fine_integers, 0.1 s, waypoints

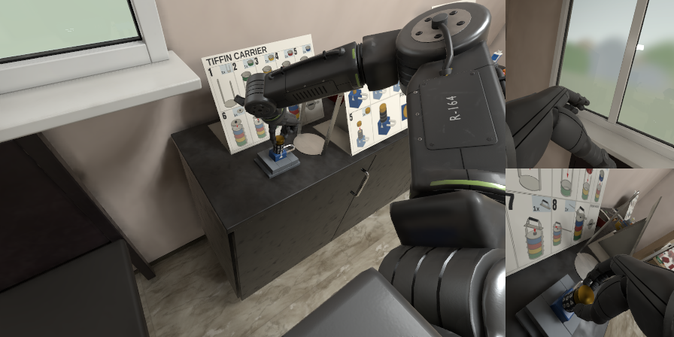R 528 -388 104, 0 0 -100, 23 -97 0, 28, tips 13 19 104, 20 60 105, 5 60 105, -8 33 50, -18 33 46. L 339 359 528, 80 -39 -46, -57 -75 -34, 81, tips 13 10 103, 18 -89 104, 3 -89 105, -11 -90 102, -24 -88 86. Base. Head -32 46. Camera 120 -42 525, 59 -37 -72, -53 -85 0
52812,-38761,10353,31206,3561,49,2813,1297,1898,10435,1983,5967,10530,510,5976,10537,-799,3344,5047,-1795,3301,4574,33865,35876,52811,24174,-10960,16135,8060,1264,1030,10332,1775,-8899,10427,331,-8948,10526,-1057,-9013,10209,-2364,-8787,8575,0,0,0,-5575,8043

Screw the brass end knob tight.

52811,-38731,10362,31225,3743,-13,3140,1286,1739,10435,2003,6080,10529,510,6085,10546,-804,3346,5054,-1782,3301,4629,33930,35927,52774,24164,-10964,16147,8060,1263,1028,10332,1775,-8898,10428,331,-8947,10526,-1057,-9014,10208,-2364,-8786,8575,3,33,-2,-5424,7987
